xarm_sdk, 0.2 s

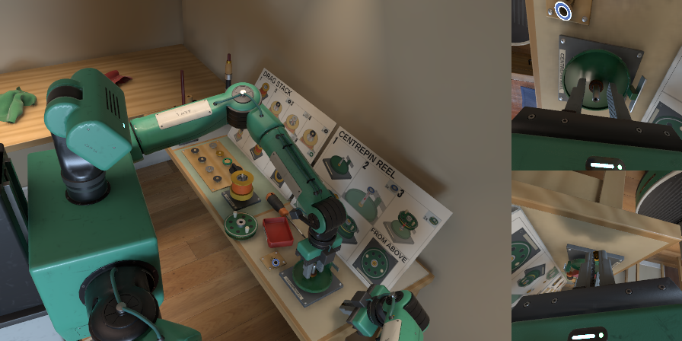R 576 -223 49, -9 64 -77, -86 -44 -27, 8. L 552 -94 48, 0 0 -100, 99 15 0, 33. Base. Camera 85 -654 949, 34 70 -63, 92 -39 6
right.set_servo_cartesian([575.9, -222.6, 49.2, -160.8, 35.8, -51.5])
right.set_gripper_position(59)
left.set_servo_cartesian([552.4, -93.6, 48.1, 179.9, -0.2, 98.5])
left.set_gripper_position(259)
base.move(0.0, 0.0, 0.0)

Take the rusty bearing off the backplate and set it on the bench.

right.set_servo_cartesian([575.9, -222.7, 49.1, -160.8, 35.8, -51.6])
right.set_gripper_position(0)
left.set_servo_cartesian([552.4, -93.7, 48.2, 179.9, -0.3, 99.0])
left.set_gripper_position(4)
base.move(0.0, 0.1, 0.0)
